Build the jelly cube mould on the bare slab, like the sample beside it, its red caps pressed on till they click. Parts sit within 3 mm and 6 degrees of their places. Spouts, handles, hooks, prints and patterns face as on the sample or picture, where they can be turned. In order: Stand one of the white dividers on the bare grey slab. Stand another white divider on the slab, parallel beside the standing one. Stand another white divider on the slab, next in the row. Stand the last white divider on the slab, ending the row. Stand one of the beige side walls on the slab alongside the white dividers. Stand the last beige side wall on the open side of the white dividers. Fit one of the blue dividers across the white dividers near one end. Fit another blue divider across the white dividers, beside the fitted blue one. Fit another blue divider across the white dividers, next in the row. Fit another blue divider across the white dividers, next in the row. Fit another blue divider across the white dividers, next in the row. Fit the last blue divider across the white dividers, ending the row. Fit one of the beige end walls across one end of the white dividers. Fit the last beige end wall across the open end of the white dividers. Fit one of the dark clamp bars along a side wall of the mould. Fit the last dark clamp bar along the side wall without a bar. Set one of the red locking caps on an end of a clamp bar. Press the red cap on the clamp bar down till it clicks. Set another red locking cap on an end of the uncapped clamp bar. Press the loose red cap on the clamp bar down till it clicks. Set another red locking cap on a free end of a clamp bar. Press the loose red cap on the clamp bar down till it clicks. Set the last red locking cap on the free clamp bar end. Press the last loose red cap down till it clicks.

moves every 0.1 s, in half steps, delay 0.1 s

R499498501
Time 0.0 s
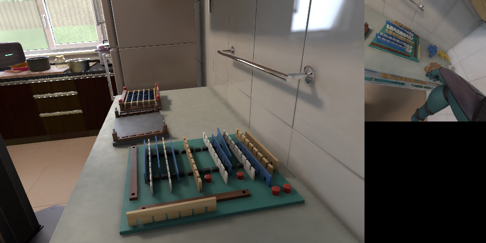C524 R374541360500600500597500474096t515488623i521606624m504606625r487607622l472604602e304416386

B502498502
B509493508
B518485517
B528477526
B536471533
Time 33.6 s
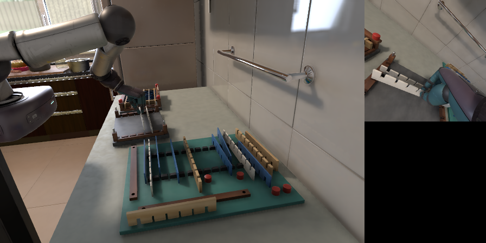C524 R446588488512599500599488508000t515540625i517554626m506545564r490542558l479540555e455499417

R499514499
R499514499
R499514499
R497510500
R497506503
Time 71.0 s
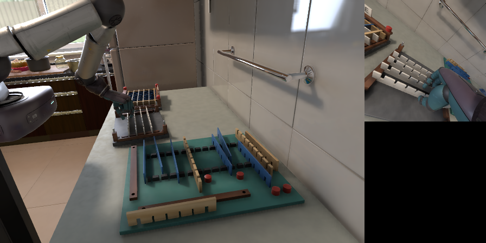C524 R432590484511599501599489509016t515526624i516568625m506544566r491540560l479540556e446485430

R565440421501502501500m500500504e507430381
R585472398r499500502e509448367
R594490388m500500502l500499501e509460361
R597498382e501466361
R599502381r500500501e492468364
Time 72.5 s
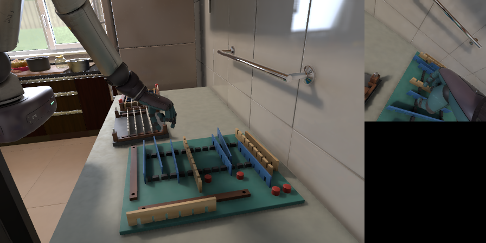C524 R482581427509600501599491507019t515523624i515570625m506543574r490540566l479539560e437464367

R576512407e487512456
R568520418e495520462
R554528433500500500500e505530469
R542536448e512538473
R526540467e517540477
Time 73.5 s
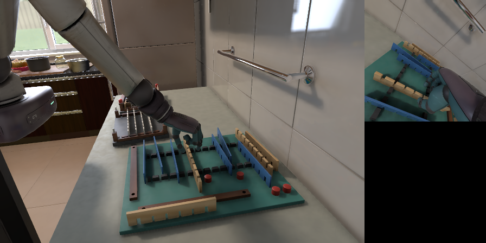C524 R501590405509600501599491506019t515523624i515570625m506543574r490540566l479539560e437472354

hold
hold
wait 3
R497500503
hold
hold
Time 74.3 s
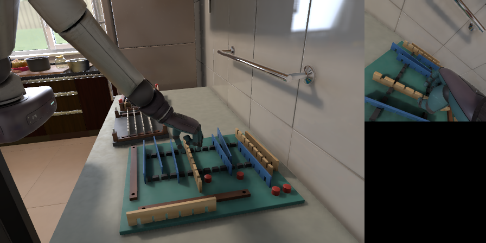C524 R501591405509600501599491506019t515523624i515570625m506543574r490540566l479539560e437473354

hold
hold
R499512499t500505500i500496500
R499524499499498501500
R499538499i500495500
R499542499t500504500i500495500
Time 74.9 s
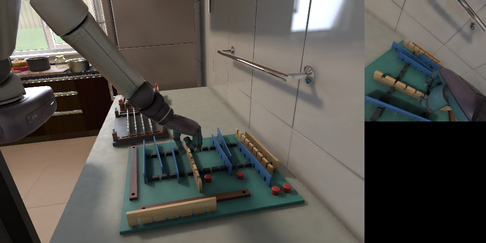C524 R501593405508600501599492506013t515528624i515567625m506543574r490540566l479539560e437474354

R497532500t500504500i500495500
Ri500495500
Rt500504500i501495500
Rt500504500i501495500
Rt500504500i501495500
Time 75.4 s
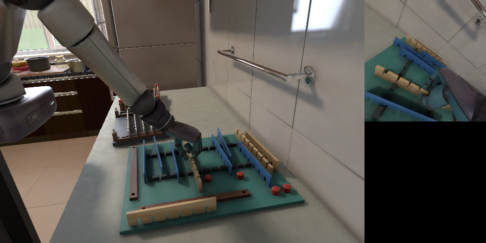C524 R501598405508600501599492507004t515533624i516560626m506544574r490540566l479539560e440479354

Rt499504500i500495500
Rt499504500i500495500
Rt500501500i500497500
Rt501505498i501495498r500501499l500500499
Rt501509497i501491496m500500497r500500497l501500497
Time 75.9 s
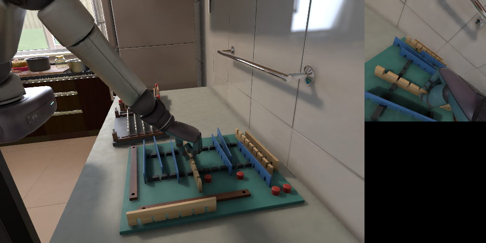C524 R501598405508600501599492507000t515536625i516555626m506544574r490540566l479539560e440479354

Rt501510496i502491496
Rt501511497i502490497m500500497r500500497l501501497
Ri502490497m500500497r500500498l502499500
Rt501510497m500500498
hold
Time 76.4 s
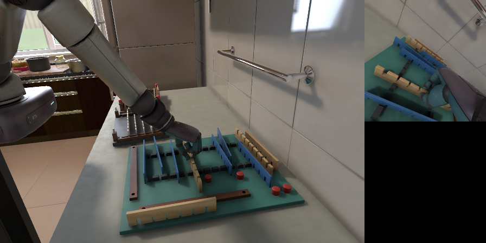C524 R501598405508600501599492507000t515537624i517555626m507544569r490540562l480539557e440479354

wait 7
R497480500
R499454501e482460507
R496416504
R492392514
R478392543
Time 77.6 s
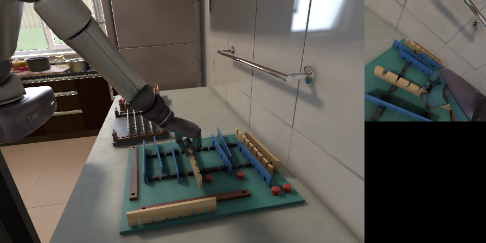C524 R501593405508600501599492507000t515537624i517555626m507544569r490540562l480538557e438474355

R463408578500498500500e469416567
R449440610
R441468630500496500500
R439488638e530496576
R434496642500496500500e537508580
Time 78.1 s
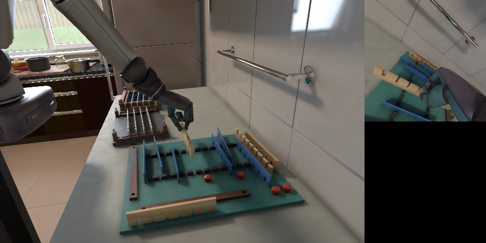C524 R495577419508600501599492507000t515537624i517555626m507544569r490540562l480538557e433459366

R434498642e538514584
R434498642500496500500e537516589
R434498642500496500500e534520594
R434498642e533524598
R436498641500496500500
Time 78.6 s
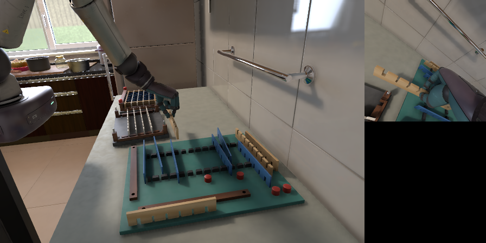C524 R483576447508600501599492510000t515537624i517555626m507544569r490540562l480538557e440461383

R436498638
R438498633501496501500
R441498624
R447500613e510530588
R452500601500498500500e507532579
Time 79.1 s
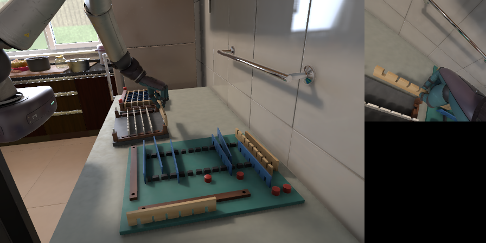C524 R471576473508600501599492512000t515537624i517555626m507544569r490540562l480538557e444466402

R459502586
R464506571501498499500
R474514553501498499500
R482520536
R490516519
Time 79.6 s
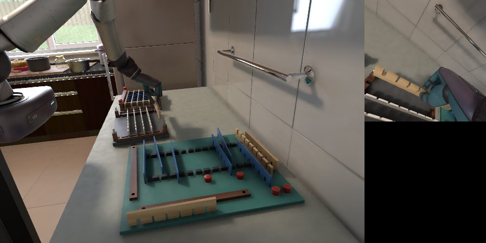C524 R464578490508600501599492513000t515537624i517555626m507544569r490540562l480538557e445471416

hold
hold
R499500499
hold
hold
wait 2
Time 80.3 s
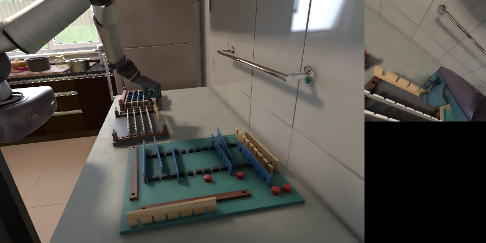C524 R463580492508600502599492513000t515537624i517555626m507544569r490540562l480538557e445474419

hold
hold
R499496496
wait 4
R499502499
R497506497
R497510497499500499500
R497512497
